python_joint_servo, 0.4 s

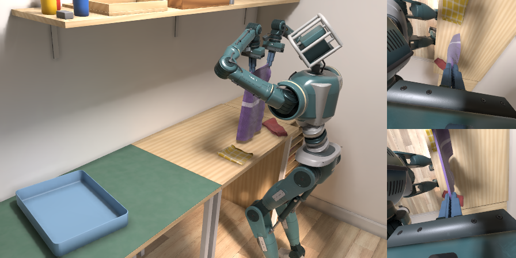R joints 117 38 -71 107 -54 105 -12, 335 -105 1219, 0 18 -98, 100 5 1, 3. L joints 118 34 -70 106 126 -104 -2, 326 84 1222, 0 -18 -98, 100 5 -1, 4. Torso joints 387. Base. Camera -640 1728 1723, 57 -71 -41, -76 -65 6
right.servo_j([2.045, 0.655, -1.235, 1.860, -0.947, 1.836, -0.206])
right.gripper.move(0.003)
left.servo_j([2.059, 0.591, -1.229, 1.857, 2.202, -1.817, -0.039])
left.gripper.move(0.004)
torso.move(0.387)
base.move(0.000, 0.000, 0.000)

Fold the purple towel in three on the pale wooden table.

right.servo_j([2.142, 0.608, -1.360, 1.854, -0.927, 1.848, -0.212])
right.gripper.move(0.000)
left.servo_j([2.142, 0.539, -1.334, 1.842, 2.227, -1.843, -0.041])
left.gripper.move(0.000)
